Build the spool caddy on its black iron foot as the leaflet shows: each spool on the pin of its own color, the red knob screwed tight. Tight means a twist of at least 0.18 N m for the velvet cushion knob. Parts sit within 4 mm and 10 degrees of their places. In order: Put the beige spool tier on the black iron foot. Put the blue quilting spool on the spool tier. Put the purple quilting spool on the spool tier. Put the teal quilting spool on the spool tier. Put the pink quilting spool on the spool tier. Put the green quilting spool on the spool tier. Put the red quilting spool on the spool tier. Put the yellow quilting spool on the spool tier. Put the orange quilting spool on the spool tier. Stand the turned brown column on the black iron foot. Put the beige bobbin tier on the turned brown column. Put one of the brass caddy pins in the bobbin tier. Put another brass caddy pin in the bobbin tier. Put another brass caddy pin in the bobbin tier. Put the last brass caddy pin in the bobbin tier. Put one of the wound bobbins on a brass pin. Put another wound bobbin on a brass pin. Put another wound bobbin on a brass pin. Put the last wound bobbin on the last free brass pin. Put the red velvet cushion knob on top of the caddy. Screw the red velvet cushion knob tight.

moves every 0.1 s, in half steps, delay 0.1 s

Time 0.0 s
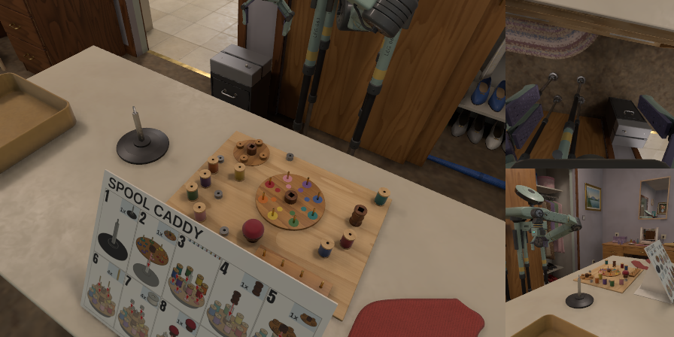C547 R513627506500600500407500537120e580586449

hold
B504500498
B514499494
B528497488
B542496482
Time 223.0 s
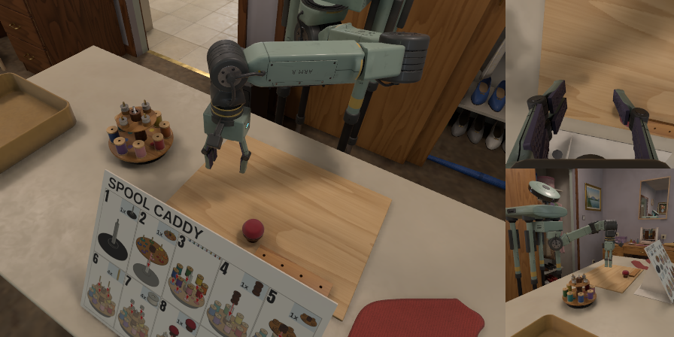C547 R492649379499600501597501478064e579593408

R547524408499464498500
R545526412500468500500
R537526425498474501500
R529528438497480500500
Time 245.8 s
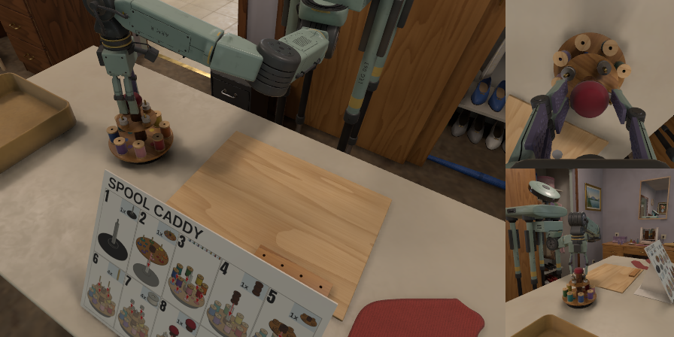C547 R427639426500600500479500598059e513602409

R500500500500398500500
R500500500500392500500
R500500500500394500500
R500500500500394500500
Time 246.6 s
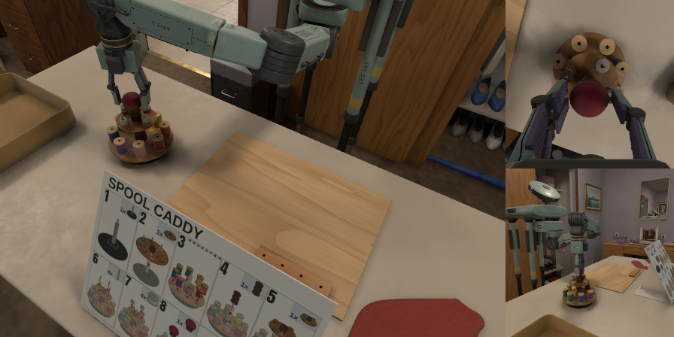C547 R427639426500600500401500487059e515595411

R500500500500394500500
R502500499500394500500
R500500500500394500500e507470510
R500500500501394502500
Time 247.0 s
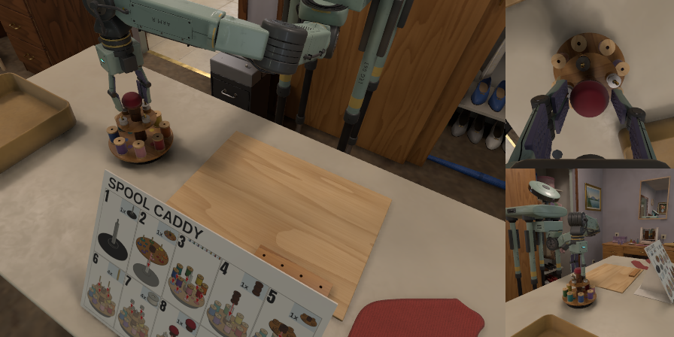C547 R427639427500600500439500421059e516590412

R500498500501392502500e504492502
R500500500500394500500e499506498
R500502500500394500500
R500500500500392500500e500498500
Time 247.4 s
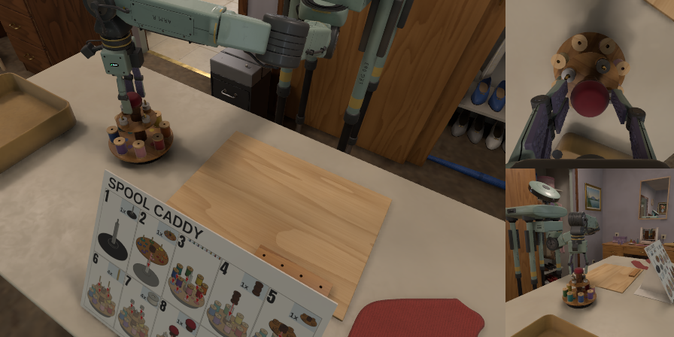C547 R427639426500600500515500401059e516588413

R500498500500394500500e499504498
R498500501500394500500
R500502500500394500500e499504498
R500498500500394500500
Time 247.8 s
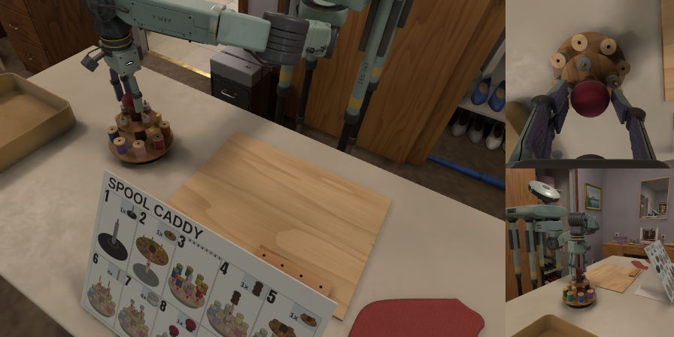C547 R427639427500600499580500440059e516588413

R500500500500392500500e501496502
R500500500500396500500e499506498
R501500502501394502500e500506497
R500500500500392500500
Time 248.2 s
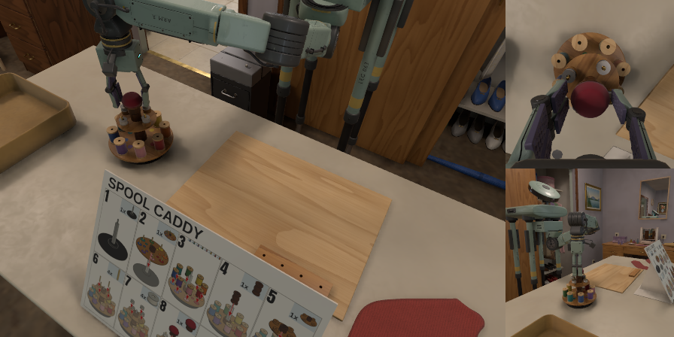C547 R427639427500600500599500515059e516588412

R500500500500394500500e502502499
R500500500500402500500
R502502499502438499500e499502498
R500498500500476500500
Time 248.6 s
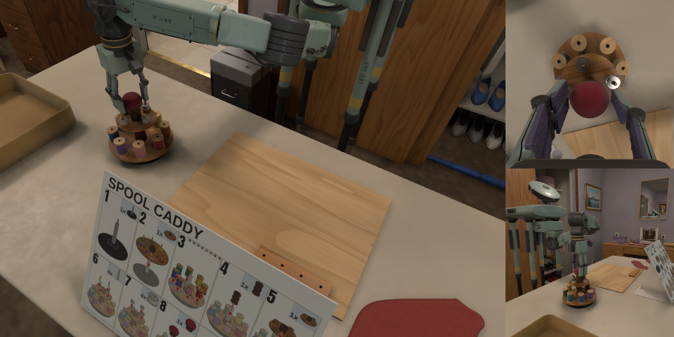C547 R428639426500600500569500573059e516588413

hold
R500500500500500500485
hold
hold
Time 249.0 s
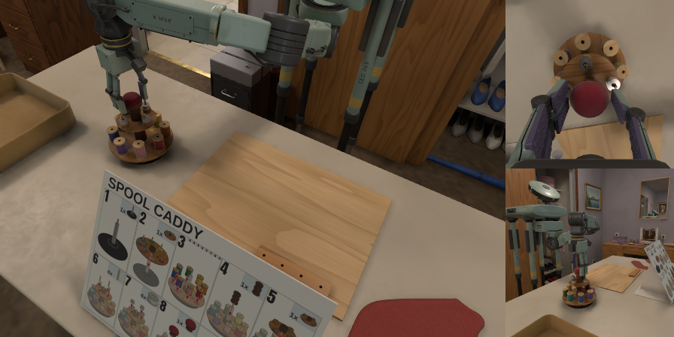C547 R428639427500600500567500574054e516588413

hold
hold
hold
R500502500500508500495
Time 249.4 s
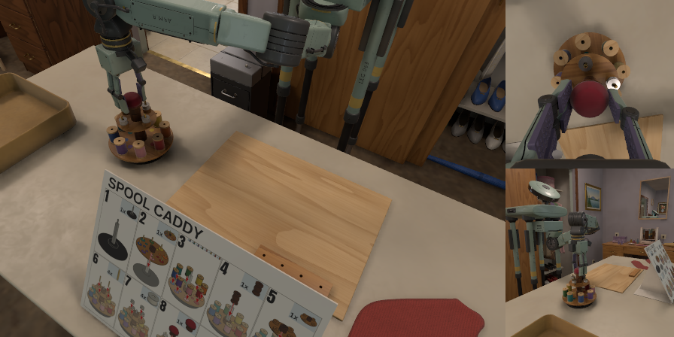C547 R427639427500600500567500574048e516588413

R500502500500544500500
R500502500500584500500
R500502500500604500500
R500502500500606500500
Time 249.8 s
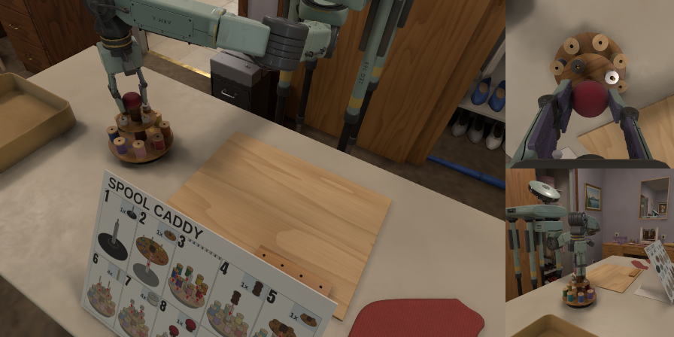C547 R428639427500600500595500531048e516591412

R500502500500608500500
R500502500500606500500
R500502500500606500500
R500502500500606500500
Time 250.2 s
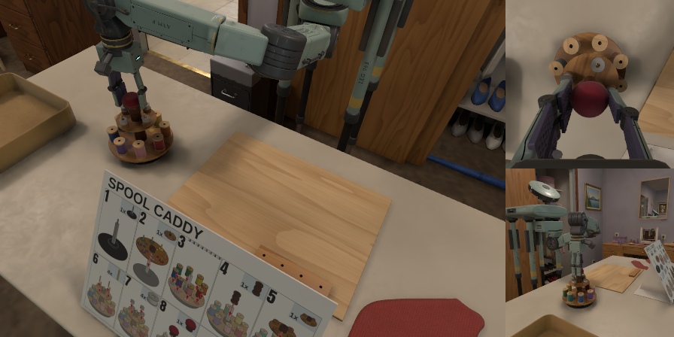C547 R428639426500600500589500454048e515595410

R498502501500606500500
R498502501500608500500e492524496
R498502501500606500500
R498502501500606500500e501494502
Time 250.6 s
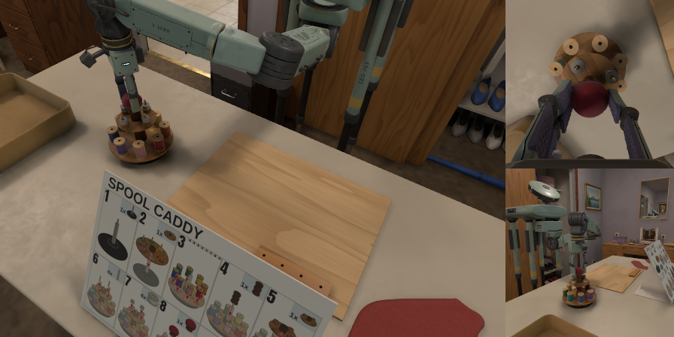C547 R428639426500600500530500405048e514599409

R498502501500608500500
R498502501500600500500
R498500501500576500500
R498500501500550500500
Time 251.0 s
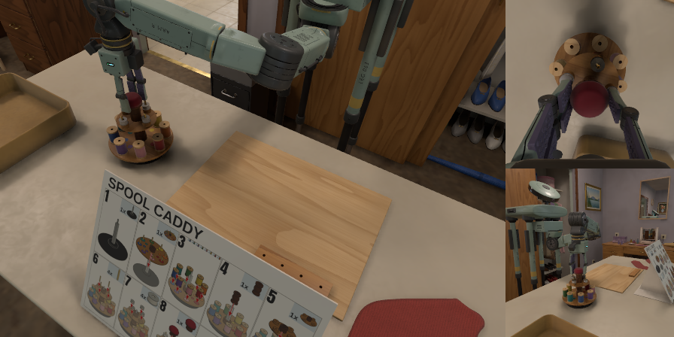C547 R428639426500600500457500410048e514599409

R498500501500538500500
R498500501500536500500
R498500501500536500500e504490502
R498500501500540500500e505480504
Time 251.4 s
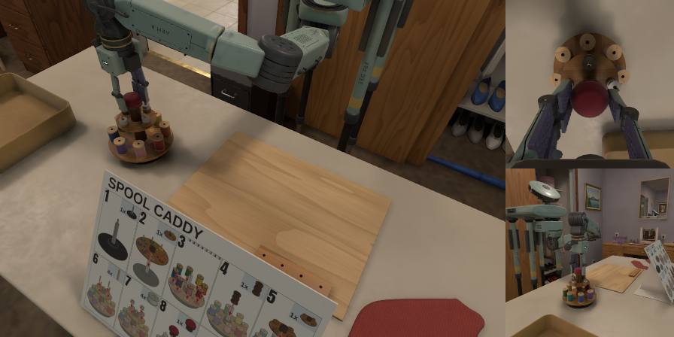C547 R428639426500600500437500423048e514599410

R498502501500562500500
R498502501500584500500
R498502501500574500500
R500502503500552500500
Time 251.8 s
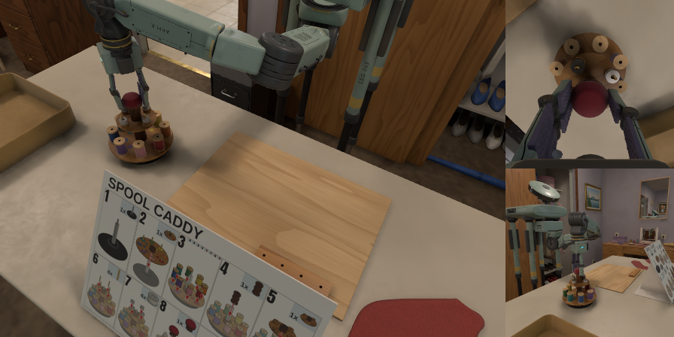C547 R428639426500600500407500463048e514599410

R500500503500538500500
R500500503500536500500
R500500503500536500500
R500500503500540500500e504488502
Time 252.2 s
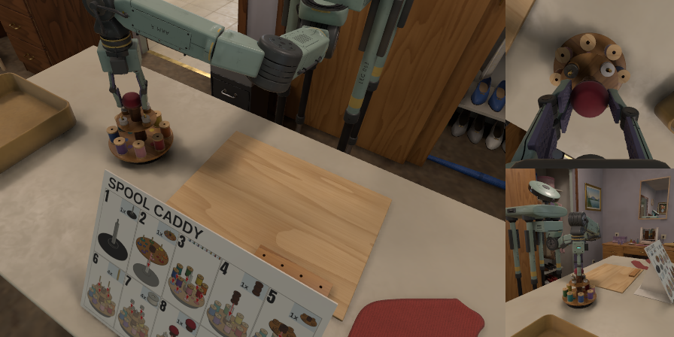C547 R428639426500600500400500490048e513600409

R500502503500564500500e505482504
R500502503500590500500
R500502503500604500500
R500502503500602500500e502502499
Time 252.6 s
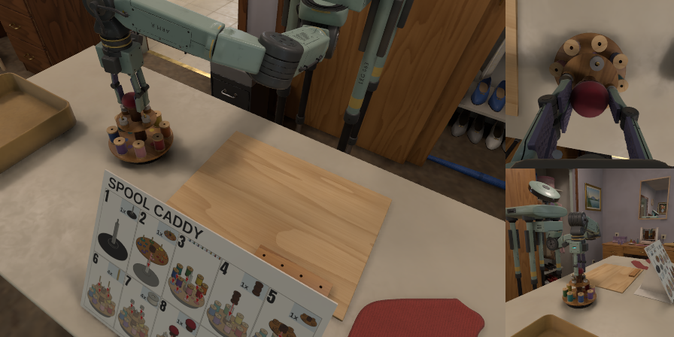C547 R427639426500600500413500549048e514599410

R501502502500576500500e504486502
R501502502500552500500
R501502502500538500500
R501502502500534500500
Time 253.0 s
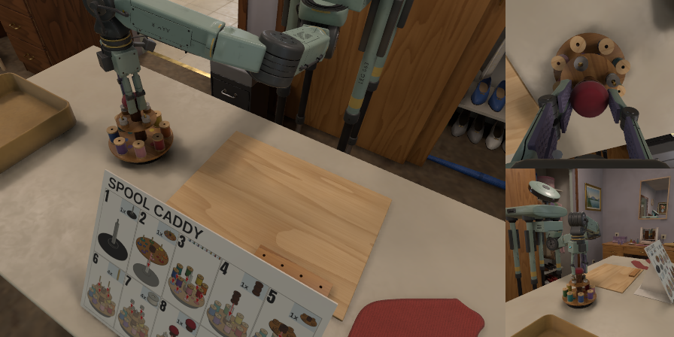C547 R427639426500600500443500582048e514598410

R501500502500536500500
R501500502500540500500
R501502502500564500500
R500502500500584500500
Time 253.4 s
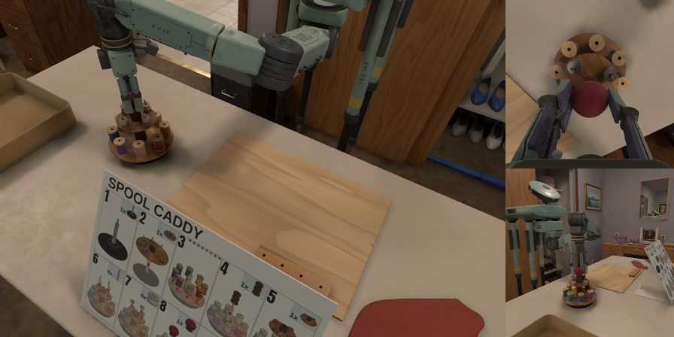C547 R427639426500600500474500596048e514599410

R500502500500562500500
hold
hold
hold
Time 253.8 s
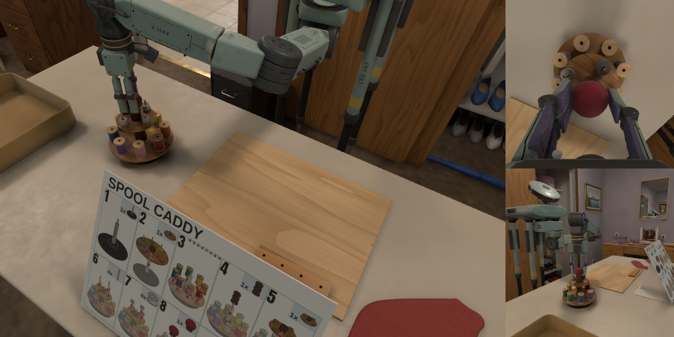C547 R427639426500600500501500600048e513600409

R500500500500500500511
hold
hold
R500500500
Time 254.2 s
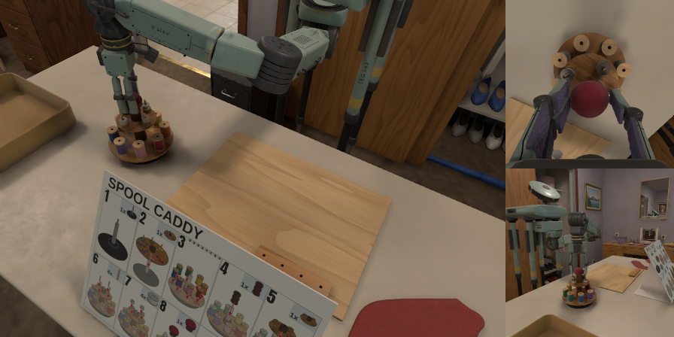C547 R427639426500600500501500600059e513600409

R500500500500476500500
R500500500500434500500
R500500500500404500500
R500500500500394500500
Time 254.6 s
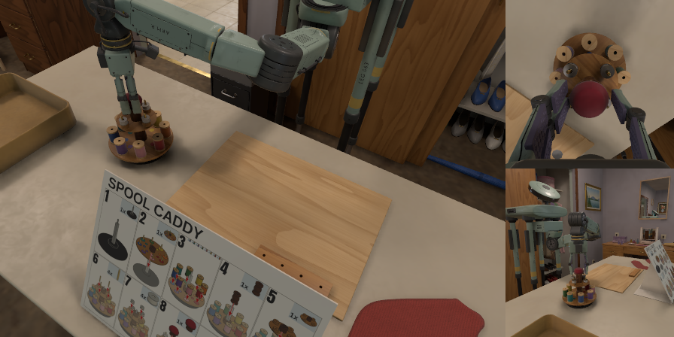C547 R427639426500600500460500592059e514599410

R500500500500394500500
R500500500500392500500
R500500500500394500500
R500500500500394500500
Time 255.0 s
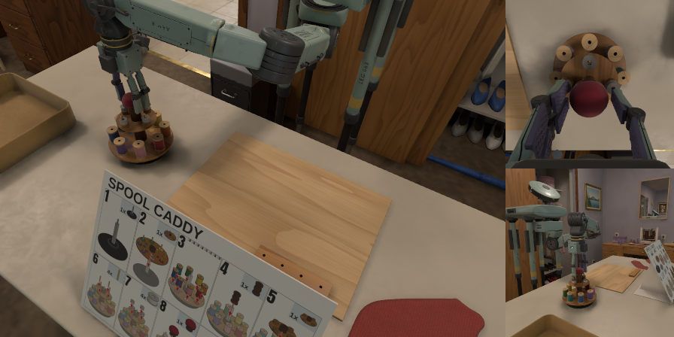C547 R427639427500600499407500537059e515595411

R502500499501392502500
R502500499501394502500e509474506
R500500500500396500500
R498498501500394500500
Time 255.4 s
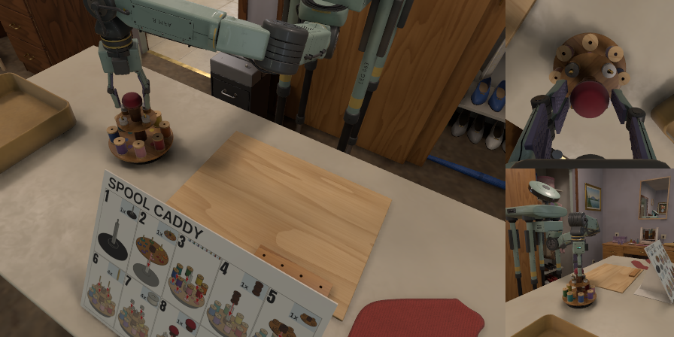C547 R428639426500600500409500459059e516590412

R498500501500392500500e503486505
R502500499500394500500e500504497
R500500500501392502500
R500500500500394500500e501496502
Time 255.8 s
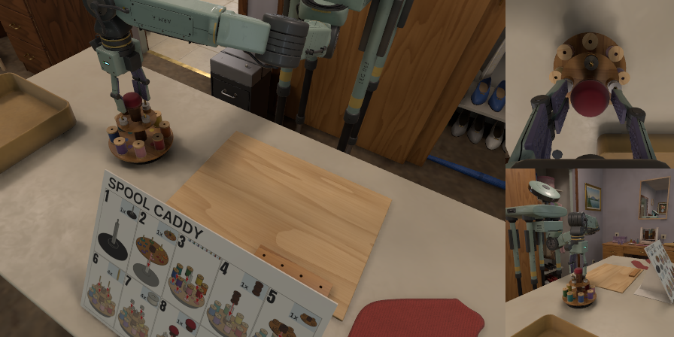C547 R427639427500600500466500406059e516588412

R500500500500396500500e502504499
R500500500500396500500
R500500500500392500500e499504498
R500498500500392500500e499506498
